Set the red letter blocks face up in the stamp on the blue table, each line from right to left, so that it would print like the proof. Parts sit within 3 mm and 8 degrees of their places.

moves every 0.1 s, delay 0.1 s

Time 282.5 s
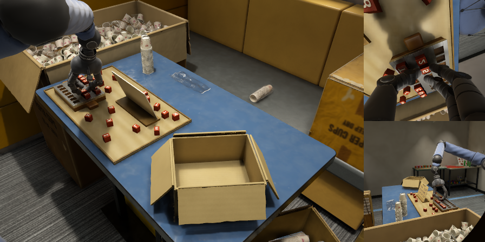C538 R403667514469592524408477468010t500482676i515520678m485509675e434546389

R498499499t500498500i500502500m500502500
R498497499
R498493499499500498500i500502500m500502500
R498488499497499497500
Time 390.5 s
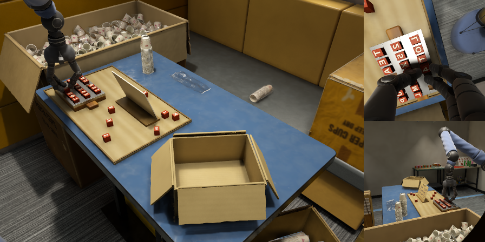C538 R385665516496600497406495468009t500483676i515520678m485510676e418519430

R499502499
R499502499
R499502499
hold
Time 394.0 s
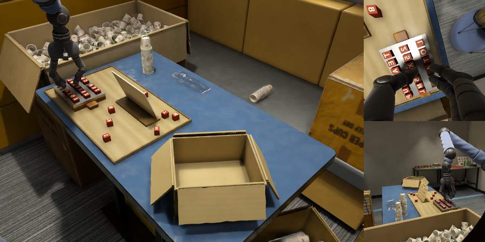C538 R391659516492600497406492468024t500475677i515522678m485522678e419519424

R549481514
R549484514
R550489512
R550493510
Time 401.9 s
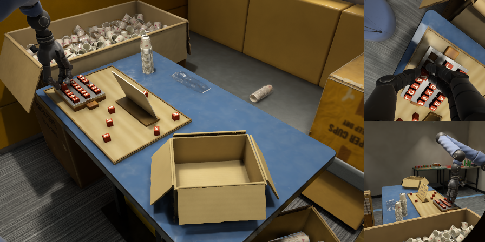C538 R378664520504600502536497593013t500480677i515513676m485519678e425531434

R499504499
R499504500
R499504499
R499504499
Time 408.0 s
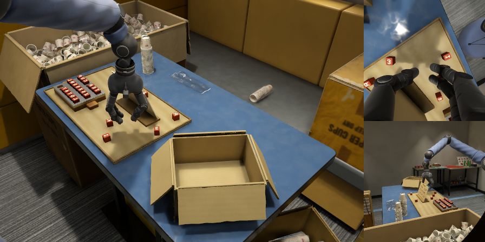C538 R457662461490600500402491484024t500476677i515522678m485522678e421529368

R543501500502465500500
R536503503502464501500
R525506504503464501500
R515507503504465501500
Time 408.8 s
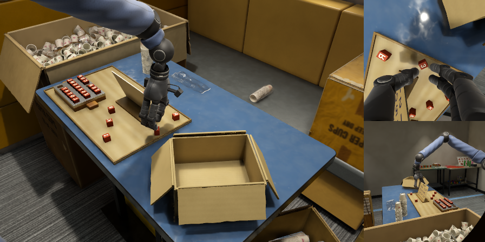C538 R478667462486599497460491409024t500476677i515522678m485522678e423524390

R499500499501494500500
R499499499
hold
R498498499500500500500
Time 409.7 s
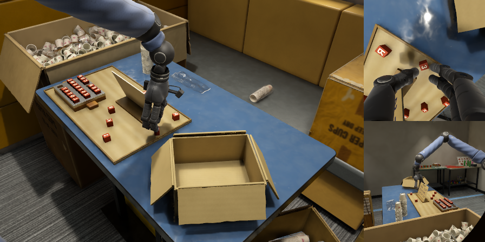C538 R478670462486599496468492405024t500476677i515522678m485522678e424525392

R499507500t500506500i500494500m500494500
R499503500t500506500
Rt500506500i500498500m500494500
R499499499t500503498i500496498m500498499
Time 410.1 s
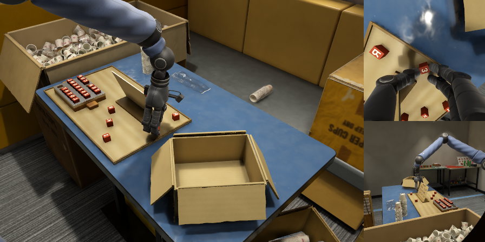C538 R478674462486599497469493405016t500480677i515519679m485518678e425527392

Rt500506497i500493497m500497498
Rt500509495i500490496m500495497
R499496499
R499491499500501500500t500509497i500490497
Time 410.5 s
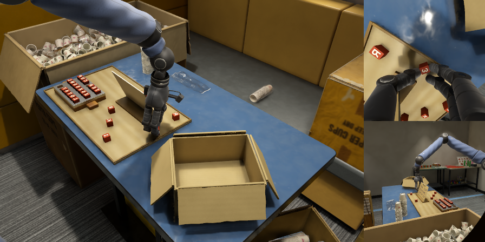C538 R478674462486599497469493405012t500482676i515519678m485513677e425527392

R498483498500503500500t500508498
R497475496500505500500t500507498
R492466490499507500500i500488496
R485459483499510500500
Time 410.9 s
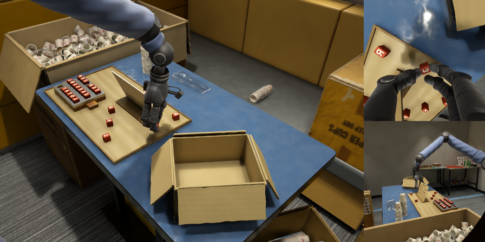C538 R478668461486599497465493407010t500483676i515520679m485511675e423524390

R475458482500511500500
R465462486500510500500
R457469497499510500500
R453476510499510501500e488490488
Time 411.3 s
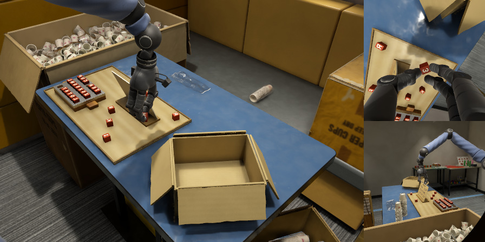C538 R467651455487599499451493413010t500483676i515520679m485511675e413513377

R452484521499510501500e496497496
R453491527499511501500
R455497530499511501500
R456500532499511501500
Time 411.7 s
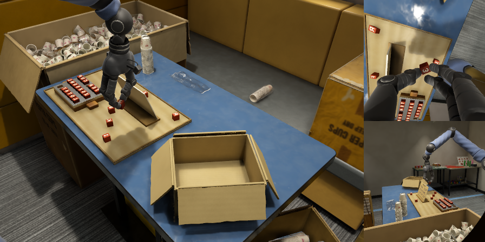C538 R448644463487599500438492422010t500483676i515520679m485511675e409510372

R457501534500511501500
R458502534500511501500
R459504534500511501500
R459506535500511501500
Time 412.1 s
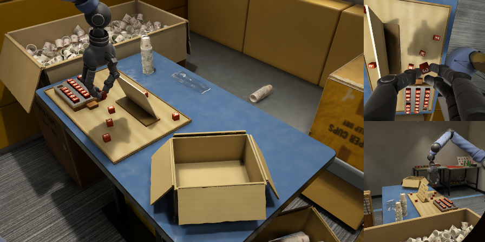C538 R430645478487599501426491434010t500483676i515520679m485511675e414515377

R459508536500511501500e517517526
R460510536500511501500e515515530
R459512536501511501500
R460512535501511501500
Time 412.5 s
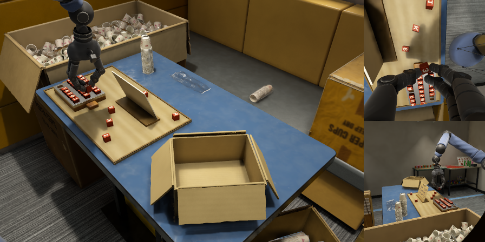C538 R412649494487599502416490447010t500483676i515520679m485511675e421521389

R460513533500510501500
R461512532500510501500
R461512532501509501500
R460511531501508501500e499502540
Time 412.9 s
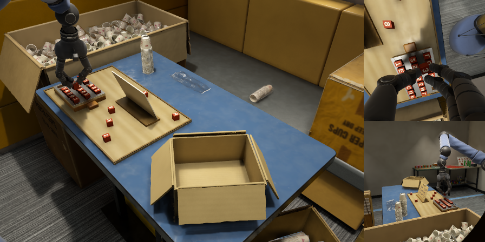C538 R396655510487599503408489462010t500483676i515520679m485511675e425525406

R462510528501506501500e495499540
R467508523501503501500e495500534
R476506515e498502523
R485504509e500504513
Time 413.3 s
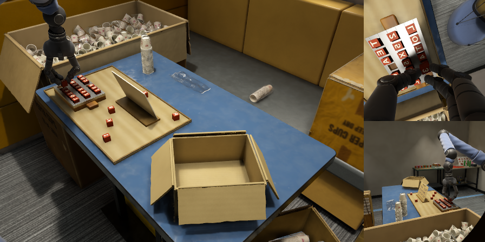C538 R380660522487599504405489470010t500483676i515520679m485511675e422523425

R493503504501500501500e502505506
Re503505501
R499499500
hold
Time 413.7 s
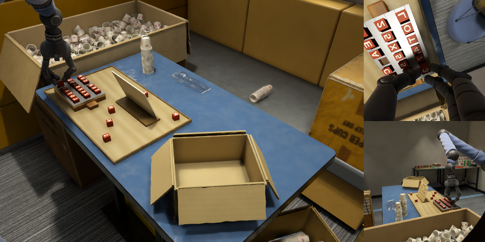C538 R376662525486599505405488470010t500483676i515520679m485511675e421523429

hold
R499499500
R500500500500500501500
R501502501500500502500
R500503500
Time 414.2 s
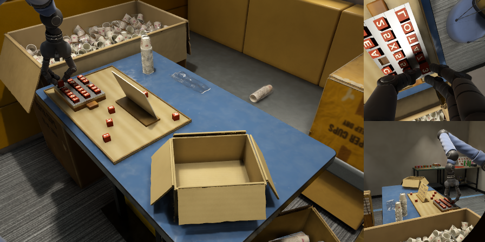C538 R376662525485599505405487470010t500483676i515520679m485511675e422524429

R499504499
R499503499
R499503499t500506498i500487495
R499504499
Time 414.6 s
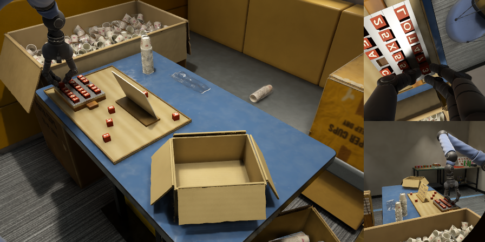C538 R377664525484599505406486470010t500483676i515520679m485511675e423526429

R499504499
R499504500
R499503500
hold
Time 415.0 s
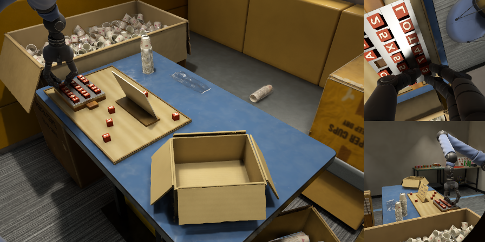C538 R377666525484599505406486470010t500482676i515520678m485511675e423527430

hold
hold
R498499499t500503499i500494498
R498499498t500501500i500499500
Rt500499500i500502500m500502500
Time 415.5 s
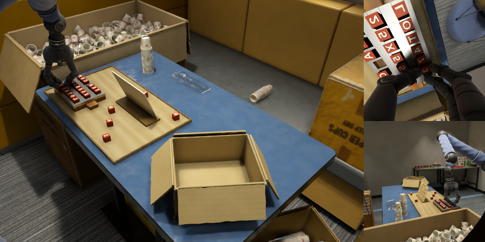C538 R377667525484599505406486470010t500482676i515520678m485511675e423527431

R498497498t500498500i500502500m500503500
R498493499500500499500
R498489499499500499500i500501500
R496486498498500498500i500499500
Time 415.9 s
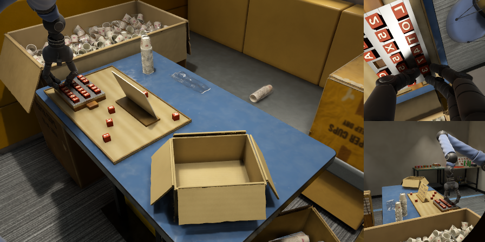C538 R376666525484599505406487470016t500479677i515522678m485513675e423526430

R494487497498500497500t500499499i500501500m500502500
R491490494497499496500t500498500m500505501
R488495492497499496500i500501500m500506502
R489500493497500497500m500506502
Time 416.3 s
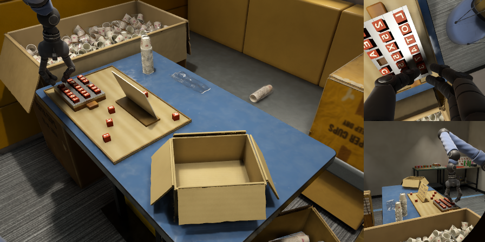C538 R374662524488599502405489470018t500478676i515522678m485515676e419521432

R492503495497500497500t500499500
R496505498m500503501
R499506499
R501506499
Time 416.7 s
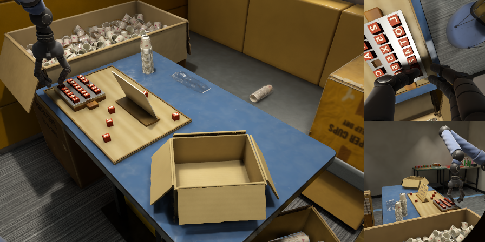C538 R371663522493600498405492470022t500477677i515522678m485521678e415518438

R502506500t500499500
hold
Rt500496502
Rt500495503
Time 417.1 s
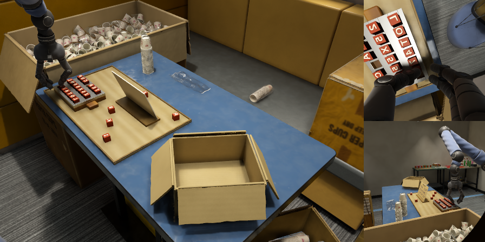C538 R372665522493600498405493470019t500480675i515522678m485522678e416518439

Rt500494503
R499502499t500493503
R499498499t500492503
R499494499
R500493499500497500500t500493502
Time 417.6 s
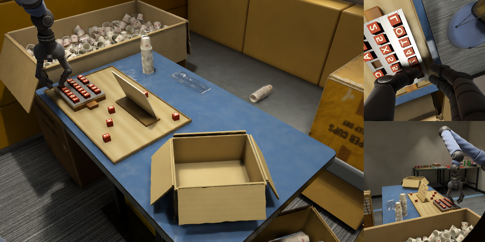C538 R372664522493600498405493470023t500476677i515522678m485522678e415518439

R501493498501492500500t500499500
R505494497502485500500t500503499
R511496495502478499500
R517498493502472499500t500503499
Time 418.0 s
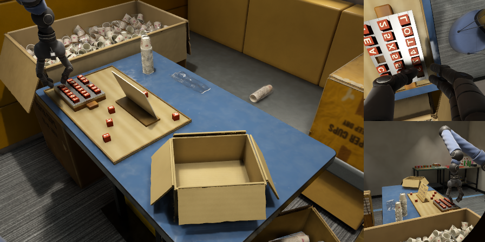C538 R374662521493600498411493454025t500474677i515522678m485522678e415517436

R522499491503468499500
R525499489503466498500
R526498487503466497500
R526498487502466497500
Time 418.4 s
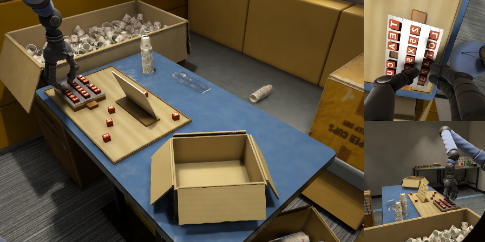C538 R384662517495600500443497418023t500476677i515522678m485522678e416516429

R526498486502466498500
R526499485502465498500e500496483
R526499485501465497500e498494484
R525498485501465496500e498495485
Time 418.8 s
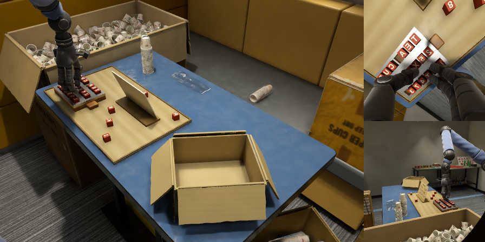C538 R395662512497600501485501401023t500476677i515522678m485522678e416514420

R525498484501466497500e499496483
R525498484501466497500e498495484
R525498484501465497500
R525498484500465496500
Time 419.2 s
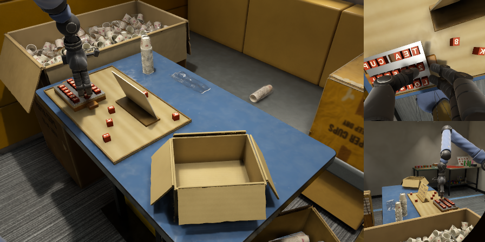C538 R408662504500600503543502410023t500476677i515522678m485522678e415512412

R526499484500466496500
R525501485500466496500
R525502485500465496500
R526505485499465496500e497496497
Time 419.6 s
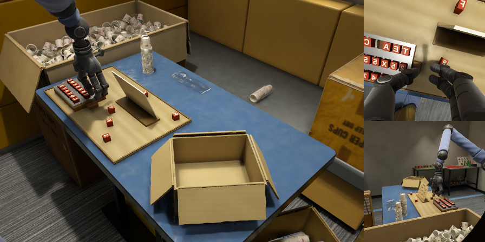C538 R419663497504600504582499443023t500476677i515522678m485522678e413509406

R525508486499467496500e498497501
R522509489499470497500
R517508491499475497500
R512506493500482497500
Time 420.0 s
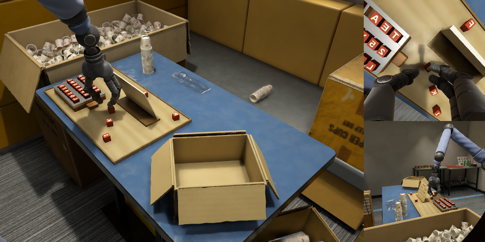C538 R430667492505600505599495488023t500476677i515522678m485522678e412507405

R507503496500489498500
R502500497
hold
R499498499500500500500
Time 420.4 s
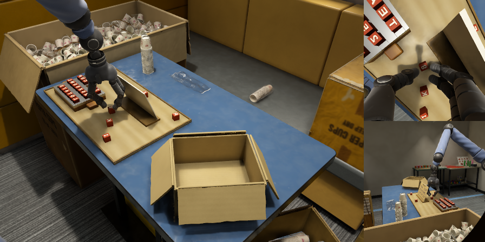C538 R433669491507600506600493502023t500476677i515522678m485522678e412507405

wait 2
R498504500
R497509500
R497511500
R498510500500499499500t500504500i500495500m500496500
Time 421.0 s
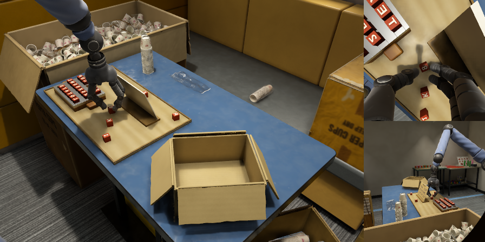C538 R432671491506600505600493502023t500476677i515522678m485522678e413508406

R499506499t500505500i500494500m500495500
R499502499t500505500i500494500m500495500
Rt500500499i500499500m500495500
Rt500503499i500497499m500499500
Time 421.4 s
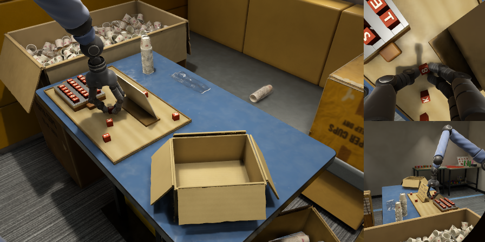C538 R432674491507600505600493503017t500479677i515519679m485517678e414510408

Rt500506498i500494498m500497499
R498499500500501500500t500510497i500491497m500496498
R497497500501504501500i500491497m500495498
R495495502501508501500t500509496i500490496m500496498
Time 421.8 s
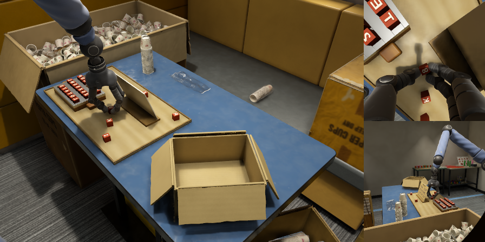C538 R432674491507600505600493501013t500481676i515519679m485513677e414510408

R490492505500515501500t500509497i500489496
R485488509500522502500
R479484513500529503500i500488496
R475481515500534503500e500501508
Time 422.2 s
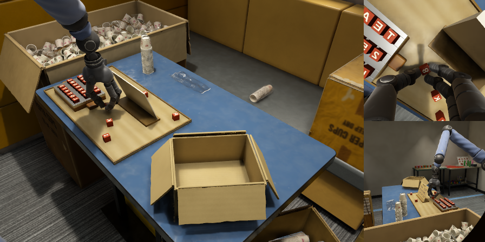C538 R427671494506600504597495475011t500482676i515520679m485510675e415511407

R473480517500535503500e499500510
R473481517500535503500e500501511
R473484517499535503500
R473487518499536503500
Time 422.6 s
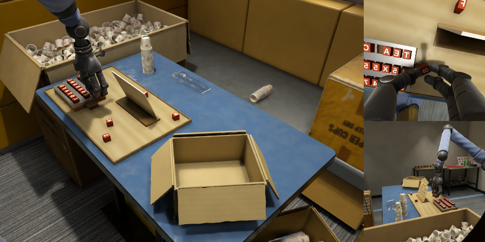C538 R417664501504600502575499434011t500482676i515520679m485510675e414510411

R473492518499536502500
R473495518499536502500
R472497517499535502500
R472498517499535502500
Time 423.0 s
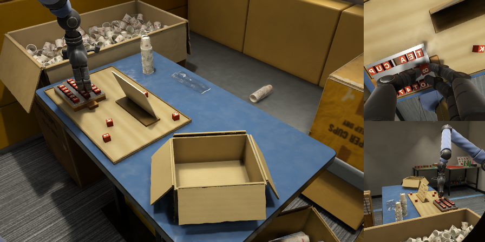C538 R405660510501600499524499403011t500482676i515520679m485510675e414511418

R472498517498536501500
R472498517498536501500
R472498516498535501500e498505524
R472499516498535501500
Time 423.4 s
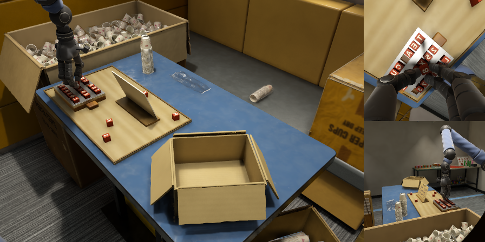C538 R393660518498600496471495405011t500482676i515520679m485510675e415514429

R472499516498536500500
R472498515497536500500
R473498515497535500500
R475499514497534500500
